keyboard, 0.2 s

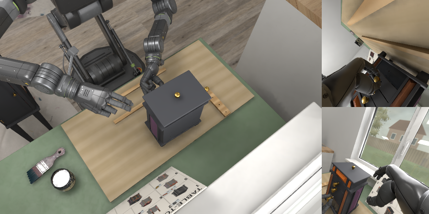R -117 799 389, 61 79 2, 71 -53 -47, 60, tips 15 9 125, 24 84 125, 7 84 126, -10 40 66, -22 39 59. L 9 994 511, 55 0 -84, 78 -34 52, 11, tips 14 -32 124, 24 -57 126, 6 -58 125, -10 -43 56, -21 -41 52. Base. Camera 1887, 1 90 43, 100 -1 0

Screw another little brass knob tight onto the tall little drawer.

L> d6 r2 s4 x11
